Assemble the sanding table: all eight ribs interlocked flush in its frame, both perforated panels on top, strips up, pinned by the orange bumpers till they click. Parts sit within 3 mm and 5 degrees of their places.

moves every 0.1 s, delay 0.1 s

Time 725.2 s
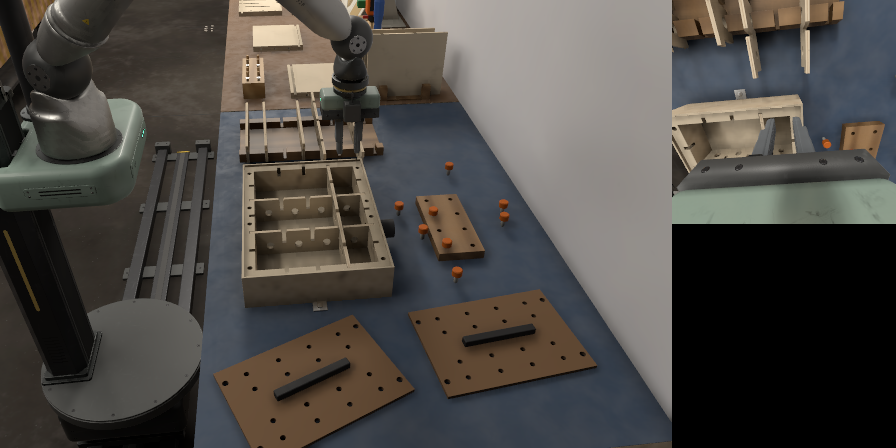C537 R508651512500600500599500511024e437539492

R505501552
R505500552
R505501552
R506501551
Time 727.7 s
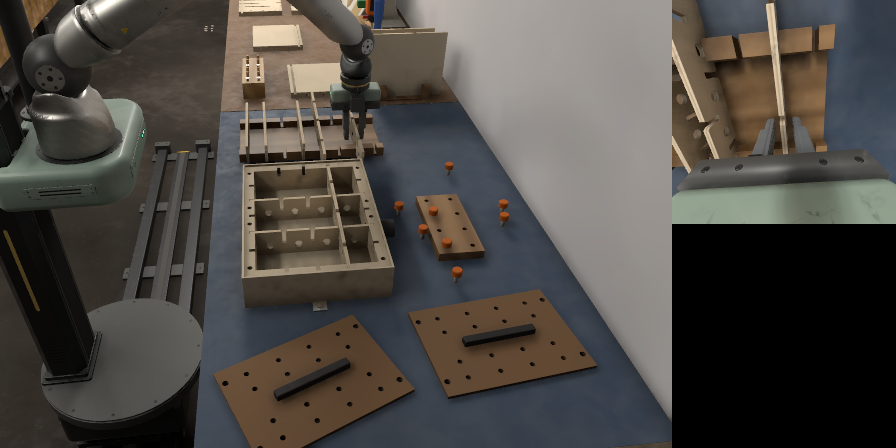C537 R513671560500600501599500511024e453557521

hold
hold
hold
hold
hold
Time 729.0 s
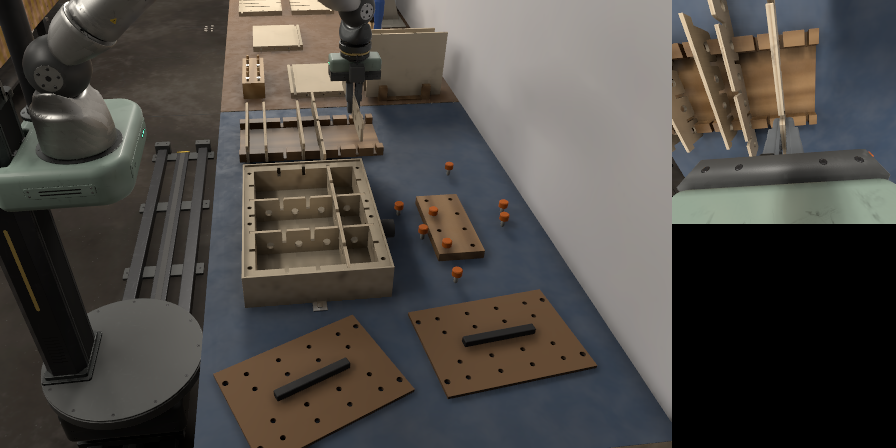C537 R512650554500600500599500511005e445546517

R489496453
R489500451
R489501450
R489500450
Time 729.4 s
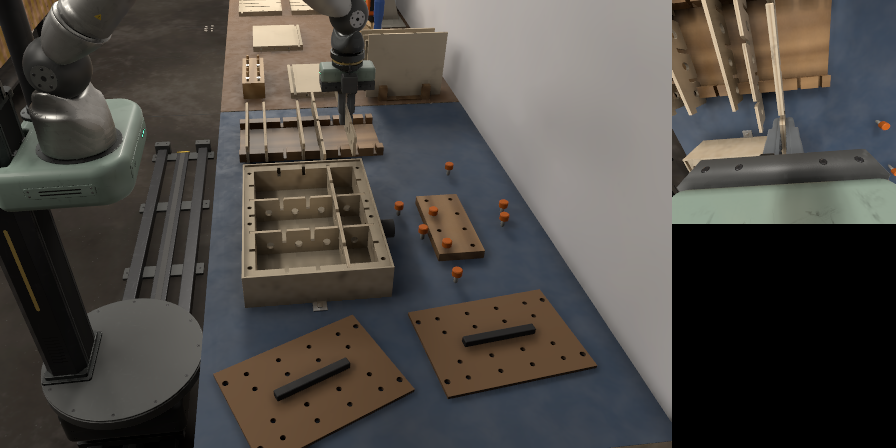C537 R507649533500600500599500511005e439539506

R489500450
R489501450
R489501450
R488500450
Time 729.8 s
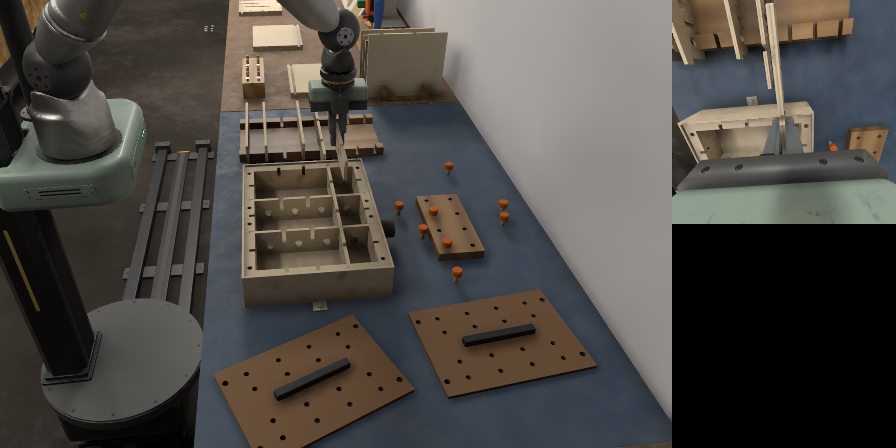C537 R502649511500600500599500511005e433535495

R488500450
R489501450
R489501450
R489500451
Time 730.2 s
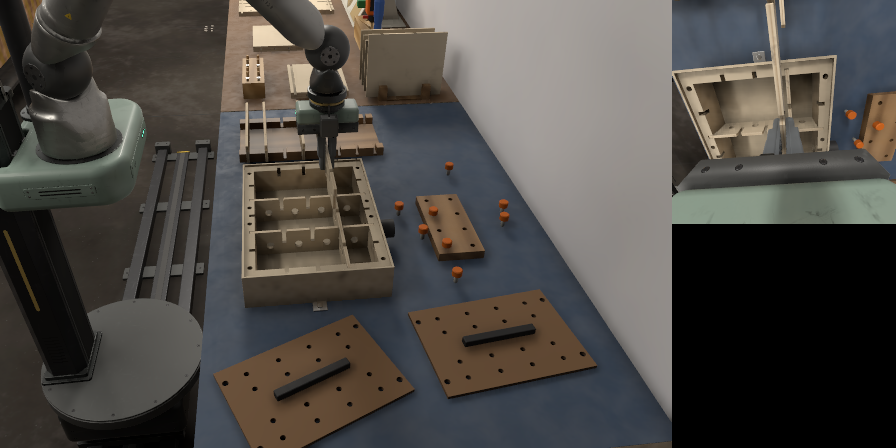C537 R496649488500600500599500511005e428533486

R489501452
R489504454e490503476
R491508462e494506478
R494510473e499506485
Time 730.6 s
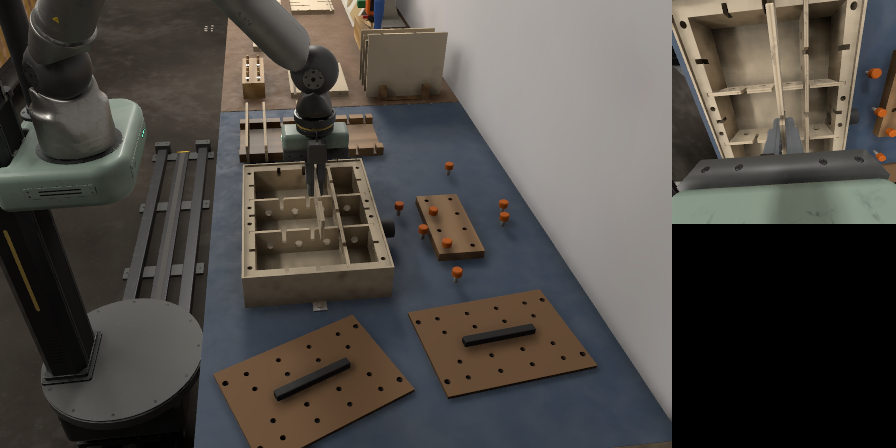C537 R491651468500600500599500511005e423533476

R497510485500500500500e502505492
R499508493
R500504498
hold
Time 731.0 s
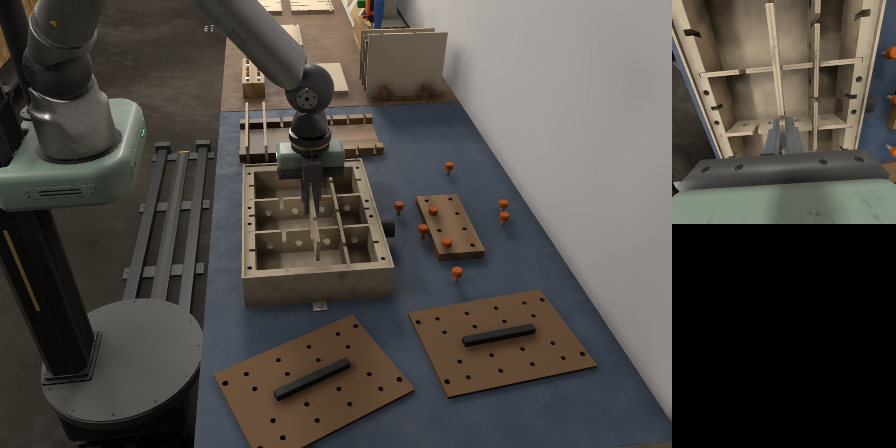C537 R490655462500600500599500511005e423536471

hold
R500506500
R500513500
R500517500
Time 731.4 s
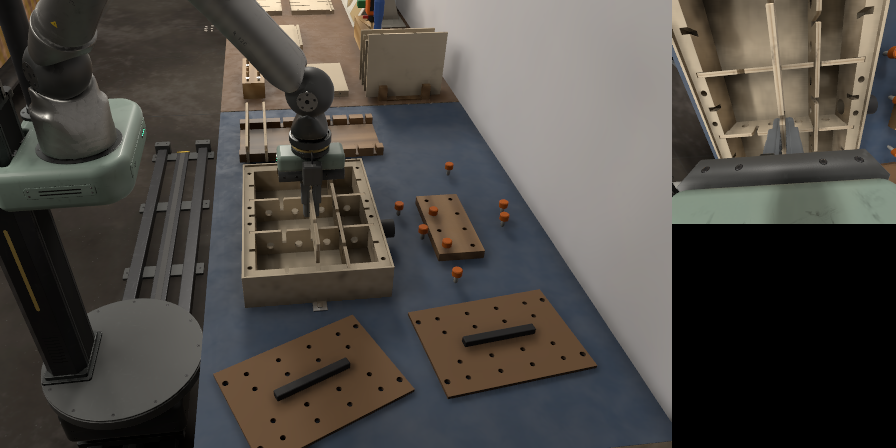C537 R490657462500600500599500511005e424536471

R500517500
R500514500
R500511500
R501508500
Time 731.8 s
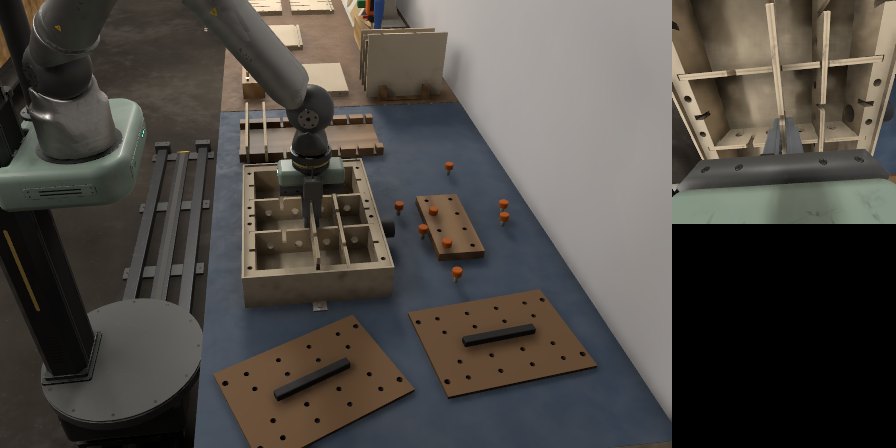C537 R490663462500600500599500511005e427540469

R501506500
R501504500
R501502500
R500502499
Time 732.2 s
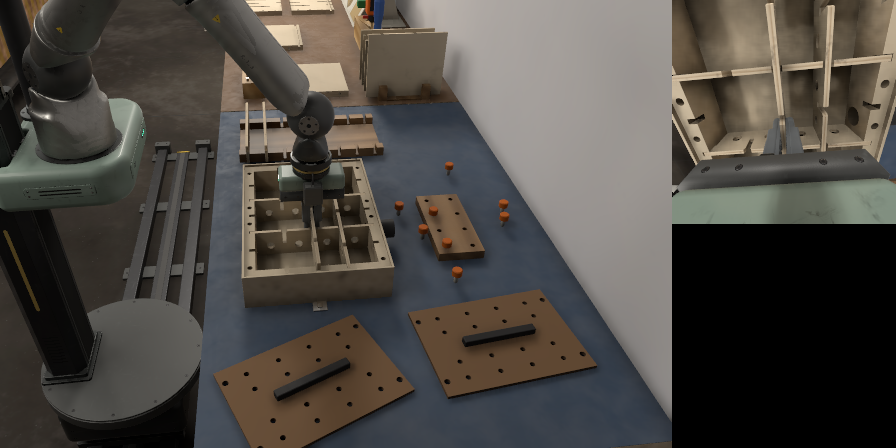C537 R490666462500600500599500511005e429541469

R499502499
R497502499
hold
hold
hold
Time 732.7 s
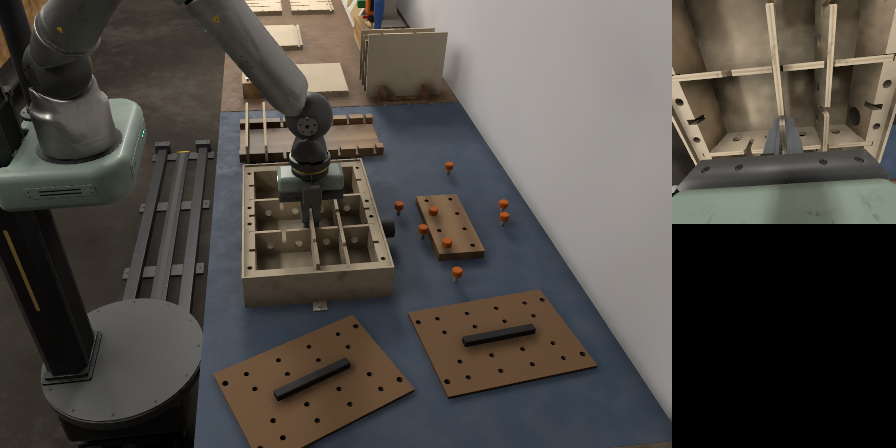C537 R490666462500600500599500511005e428541469

R499503500
R500504500
R500503499
hold
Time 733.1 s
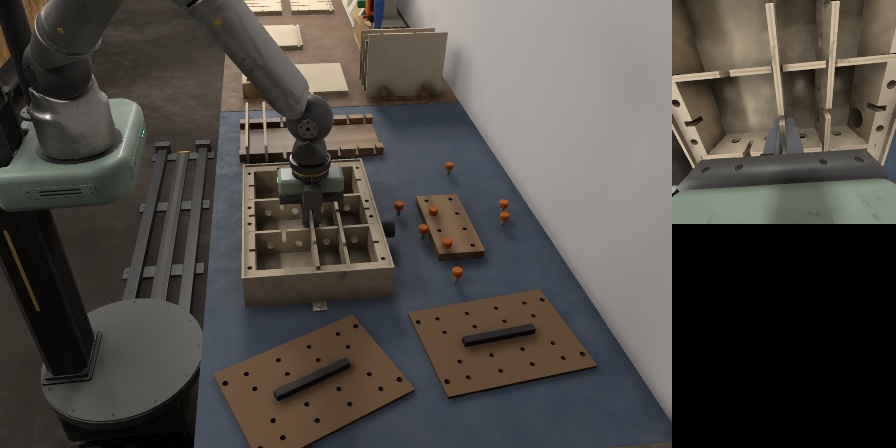C537 R490667462500600500599500511005e429542469

hold
R500503500
R500506500
R500505500
R500503500500500500519
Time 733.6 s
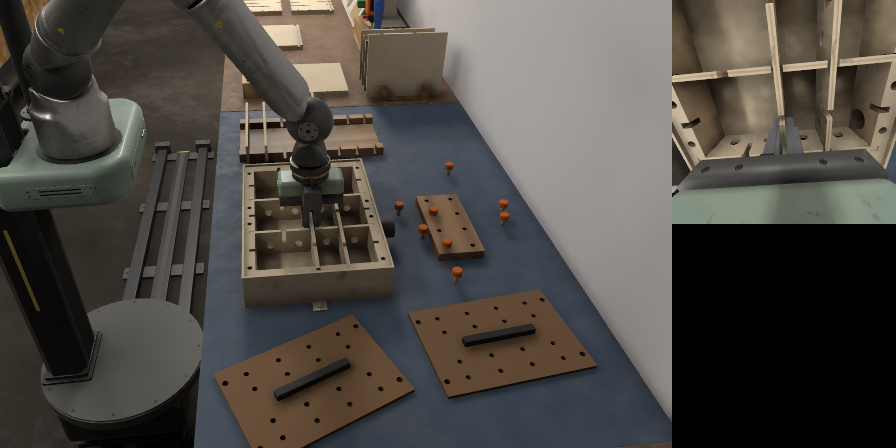C537 R490669462500600500599500511005e430543468

hold
R501501500
hold
hold
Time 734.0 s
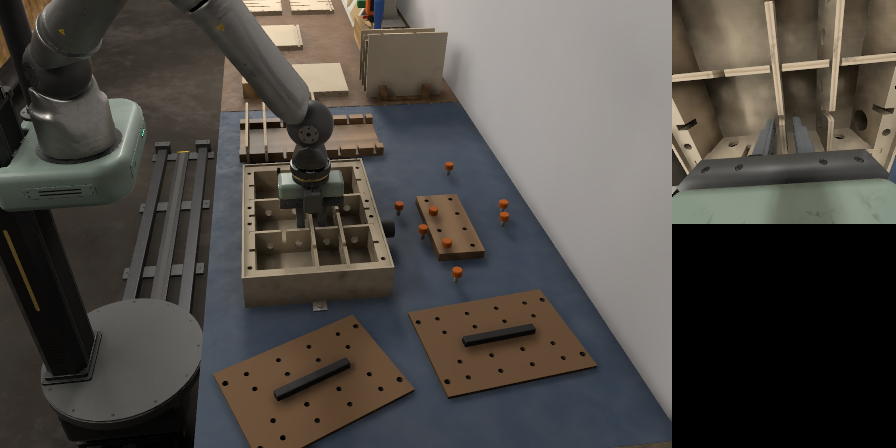C537 R490670461500600500599500511024e430543468

hold
R500493500
R500484500
R499473502
R499465505
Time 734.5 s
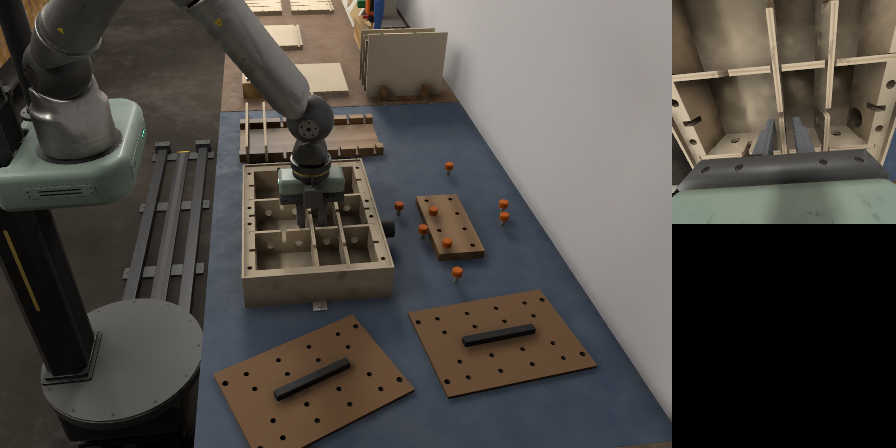C537 R490666462500600500599500511024e429541469

R500466515
R501474526
R501485539
R501494547
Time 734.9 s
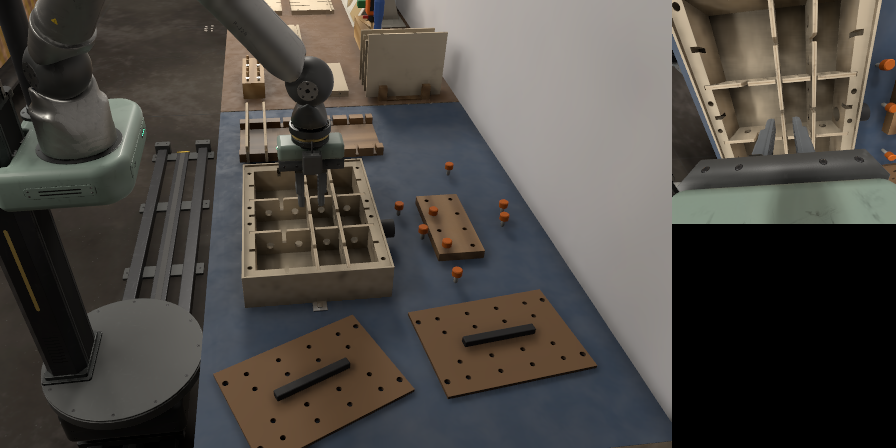C537 R490652468500600500599500511024e423534475

R501499551
R501501552
R501501552
R501501551
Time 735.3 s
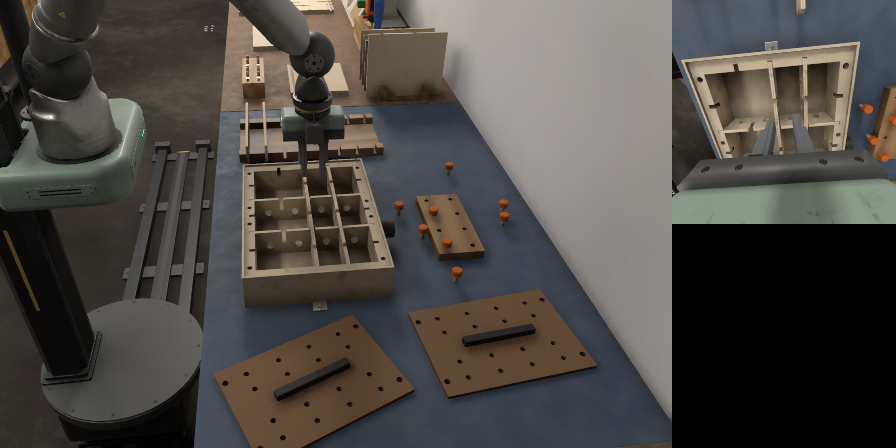C537 R490651490500600500599500511024e424531485

R501500551
R501501551
R501501552
R501501551
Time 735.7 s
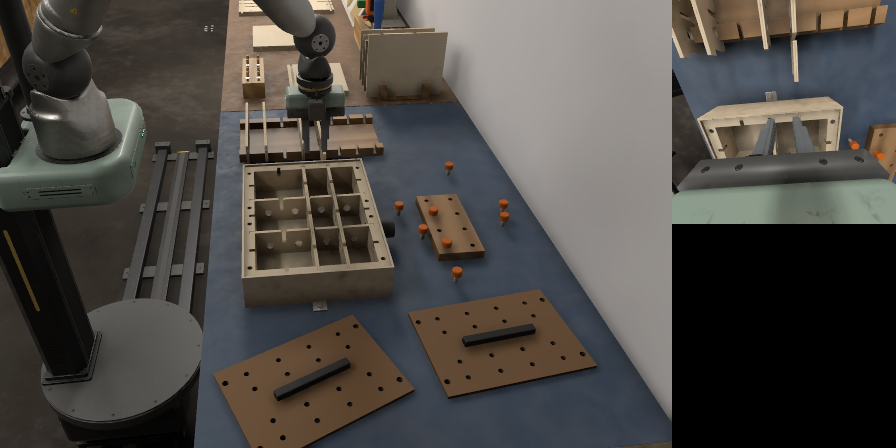C537 R491651513500600500599500511024e428531495

R501501551
R501501552
R501501552
R501501550
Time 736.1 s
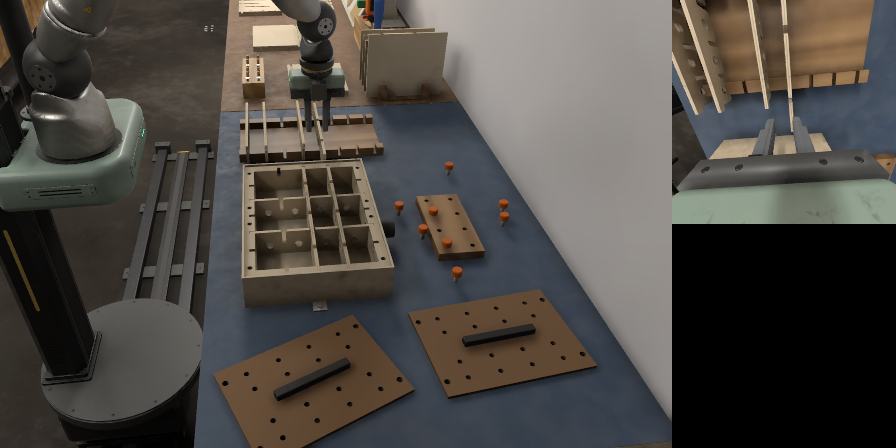C537 R492652536500600500599500511024e432532506

R501504543
R500508534
R500508521
R500507509
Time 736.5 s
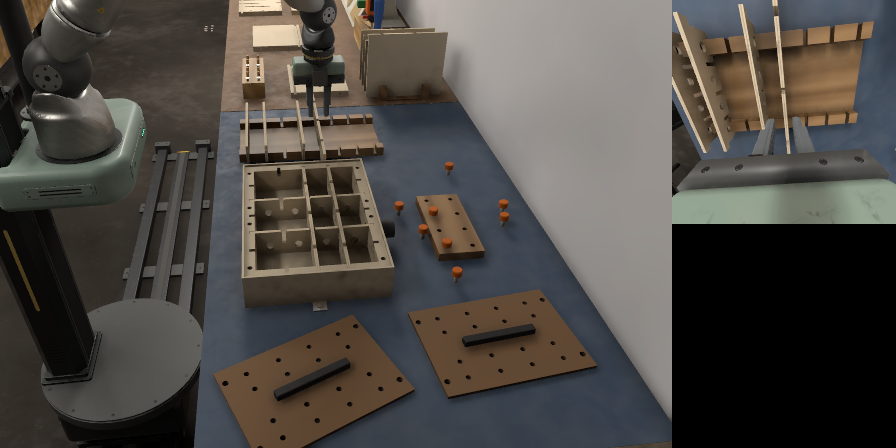C537 R492654555500600500599500511024e436536516

R501504502
hold
hold
hold
R500505500
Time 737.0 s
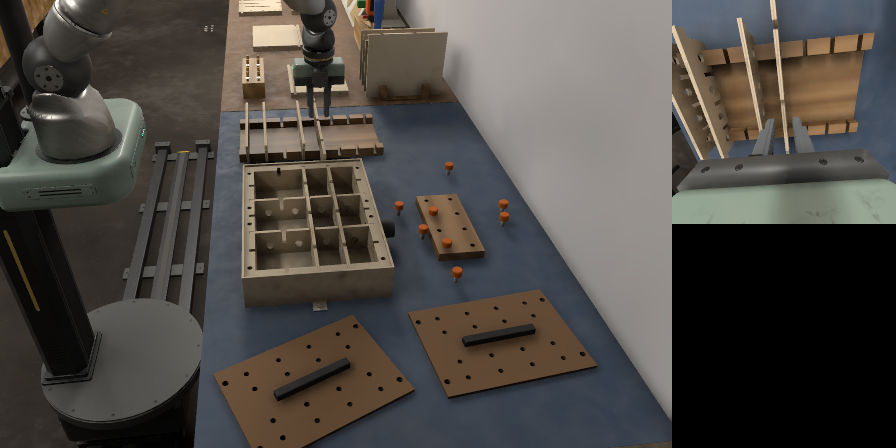C537 R492655558500600500599500511024e438538517

R500512500
R500520500
R499524500
R500524500
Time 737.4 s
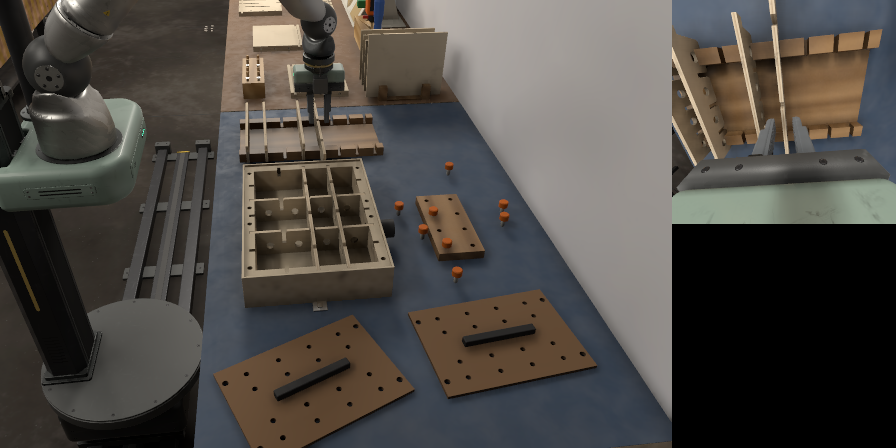C537 R492661558500600500599500511024e440540518

R500522500
R500516500
R500509500
hold
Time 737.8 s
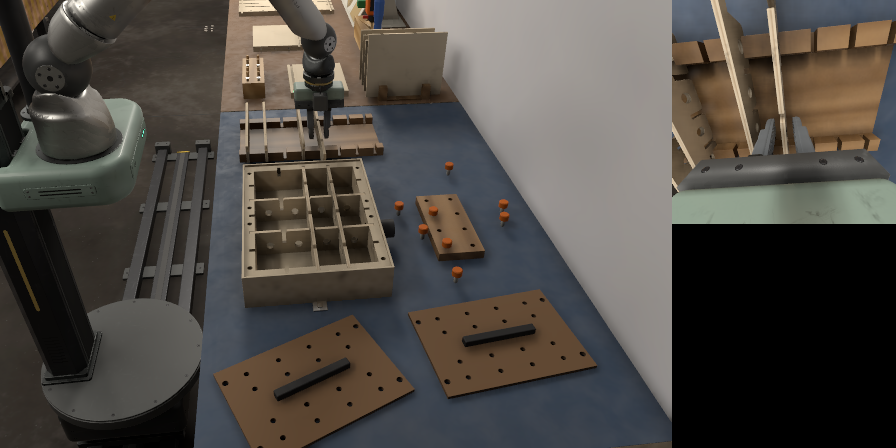C537 R492670558500600500599500511024e444545520

hold
R500500500500500499476
hold
R500500500500500500500
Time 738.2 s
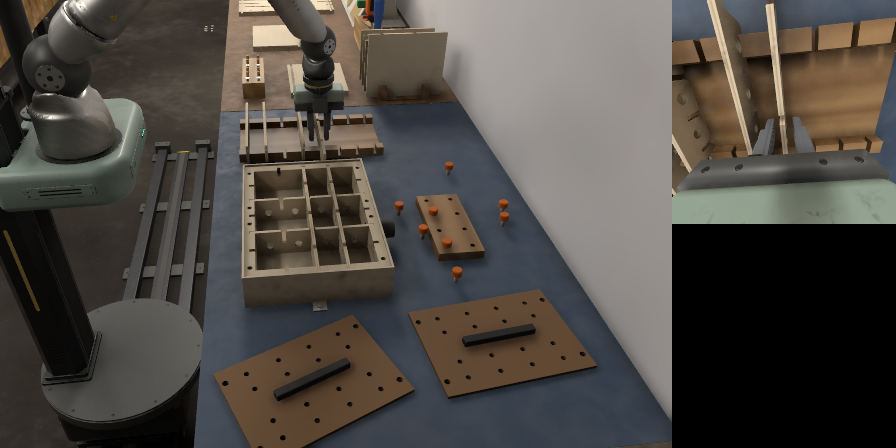C537 R492671558500600500599500511019e444545520

R500500500
hold
hold
R500493500
R500484500
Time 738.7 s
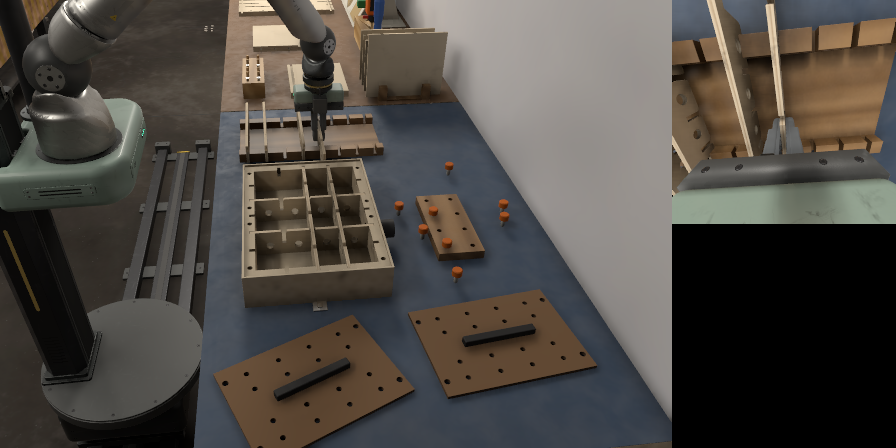C537 R492671558500600500599500511005e444545520

R500473500
R500464499
R498462491
R497466482
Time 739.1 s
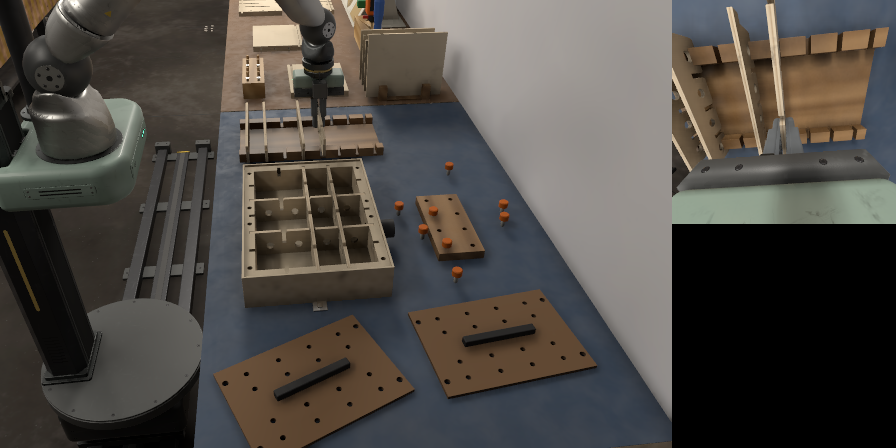C537 R492660558501600500599499511005e439539518

R496476470
R494487460
R493496454
R493500451
